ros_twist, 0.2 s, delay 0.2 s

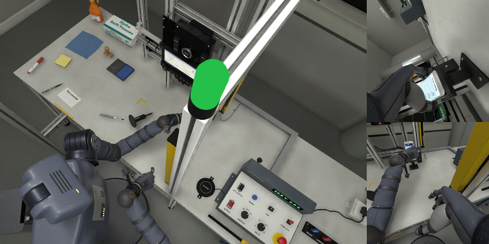R 281 137 152, -20 53 -82, 98 16 -14, 59, tips 15 -4 125, 15 97 126, 6 44 74, -10 40 66, -22 39 60. L 614 446 124, 63 74 -21, -77 63 -7, 62, tips 14 -7 124, 24 -82 126, 5 -86 125, -10 -43 56, -22 -41 51. Camera 345 -106 1317, 14 38 -92, 99 -15 8

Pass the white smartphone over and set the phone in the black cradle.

right_twist: {linear: {x: 0.000, y: 0.000, z: 0.000}, angular: {x: 0.00, y: 0.00, z: 0.00}}
right_gripper: {position: 0.059}
right_thumb: {thumb_x: 0.000, thumb_y: 0.000, thumb_z: 0.000}
right_index: {index_x: 0.000, index_y: 0.000, index_z: 0.000}
right_middle: {middle_x: 0.000, middle_y: 0.000, middle_z: 0.000}
right_ring: {ring_x: 0.000, ring_y: 0.000, ring_z: 0.000}
right_little: {little_x: 0.000, little_y: 0.000, little_z: 0.000}
left_twist: {linear: {x: 0.008, y: 0.004, z: -0.007}, angular: {x: 0.21, y: -0.23, z: 0.05}}
left_gripper: {position: 0.046}
left_thumb: {thumb_x: 0.000, thumb_y: 0.000, thumb_z: 0.000}
left_index: {index_x: 0.000, index_y: 0.000, index_z: 0.000}
left_middle: {middle_x: 0.000, middle_y: 0.000, middle_z: 0.000}
left_ring: {ring_x: 0.000, ring_y: 0.000, ring_z: 0.000}
left_little: {little_x: 0.000, little_y: 0.000, little_z: 0.000}
